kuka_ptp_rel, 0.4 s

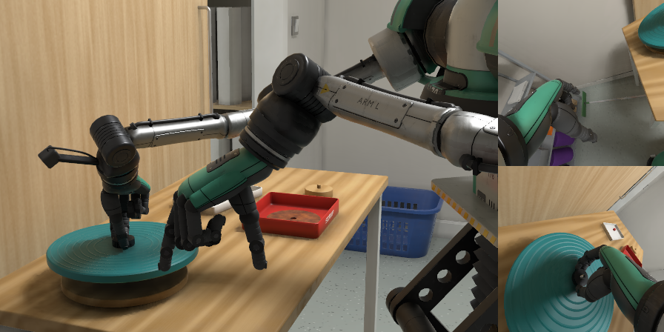R joints 62 12 -57 55 18 -110 116, 587 -206 883, -1 -1 -100, 2 -100 1, 31, tips 4 24 123, 25 67 125, 8 73 125, -10 41 58, -22 40 53. L joints 61 71 -63 136 46 -77 64, 423 199 1001, 1 0 -100, -100 0 -1, 64, tips 16 7 124, 16 -100 125, 6 -44 74, -10 -40 66, -21 -39 60. Torso joints 308. Base. Camera 416 922 1292, -5 -97 -25, -100 5 -1

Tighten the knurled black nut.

R: PTP_REL {A1 -0.63, A2 2.29, A3 -0.58, A4 4.71, A5 0.02, A6 0.27, A7 -3.12}
R: GRIP(46.9)
R: SET_thumb({thumb_x 7.3, thumb_y -9.5, thumb_z 1.2})
R: SET_index({index_x -0.4, index_y 8.0, index_z 0.6})
R: SET_middle({middle_x -1.0, middle_y 5.5, middle_z 0.1})
R: SET_ring({ring_x 0.1, ring_y 0.2, ring_z 3.5})
R: SET_little({little_x 0.2, little_y -1.7, little_z 4.6})
L: PTP_REL {A1 -0.02, A2 0.05, A3 0.00, A4 -0.06, A5 0.03, A6 0.10, A7 -0.05}
